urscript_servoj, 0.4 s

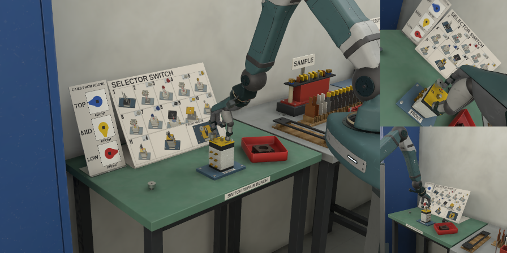R joints 59 37 123 -17 0, 332 -424 128, 0 0 -100, 52 -85 0, 26, tips 15 19 125, 14 77 125, 6 43 74. Torso joints 778. Base. Camera 698 1120 757, -16 -92 -36, -99 17 0
servoj([1.0292, 0.6529, 2.1474, -0.3045, -0.0048])
rq_move(187)
set_thumb([0.015, 0.019, 0.125])
set_index([0.014, 0.077, 0.125])
set_middle([0.006, 0.043, 0.074])
set_torso([0.778])
set_base([0.000, 0.000, 0.0000])

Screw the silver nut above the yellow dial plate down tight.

servoj([1.0009, 0.6344, 2.2027, -0.3437, 0.0031])
rq_move(192)
set_thumb([0.015, 0.020, 0.125])
set_index([0.016, 0.073, 0.125])
set_base([0.000, 0.000, -0.0001])
